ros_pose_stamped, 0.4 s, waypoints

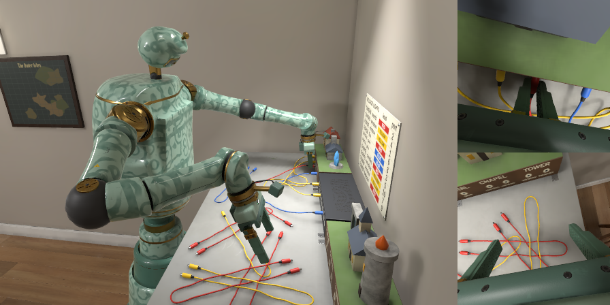R 463 -361 173, 38 -1 -93, -2 -100 0, 110. L 608 416 44, 11 0 -99, -2 -100 0, 11. Base. Camera 516 -972 641, -20 91 -36, 98 20 -5
right_pose: {position: {x: 0.4627, y: -0.3611, z: 0.1727}, orientation: {x: 0.981, y: -0.008, z: 0.193, w: 0.002}}
right_gripper: {position: 0.1100}
left_pose: {position: {x: 0.6081, y: 0.4158, z: 0.0438}, orientation: {x: -0.998, y: 0.009, z: -0.057, w: 0.000}}
left_gripper: {position: 0.0111}
base: {forward: 0.0000, left: 0.0000, turn_left: 0.000}

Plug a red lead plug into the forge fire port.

right_pose: {position: {x: 0.4627, y: -0.3612, z: 0.1727}, orientation: {x: 0.981, y: -0.008, z: 0.193, w: 0.002}}
left_pose: {position: {x: 0.6201, y: 0.4153, z: 0.0443}, orientation: {x: -0.998, y: 0.008, z: -0.059, w: 0.001}}
left_gripper: {position: 0.0000}
